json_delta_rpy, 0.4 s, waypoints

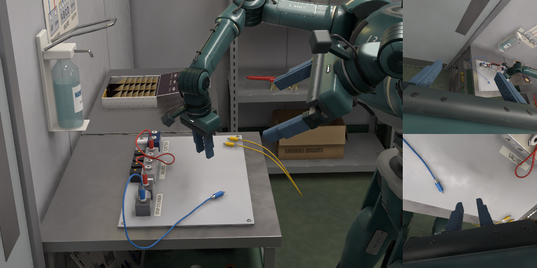R 478 -138 112, -12 -20 -97, 59 -80 10, 28. L 393 444 446, 73 -44 -53, -27 -89 37, 110. Base. Camera 554 1345 795, -4 -92 -39, -100 6 -3

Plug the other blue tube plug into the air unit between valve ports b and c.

{"right": {"position": {"x": -21.2, "y": 60.3, "z": -40.5}, "rotation": {"roll": -6.5, "pitch": 16.4, "yaw": 0.3}}, "left": {"position": {"x": 0.1, "y": 0.1, "z": -0.1}}, "base": {"forward": -0.1, "left": -0.2, "turn_left": 0.0}}
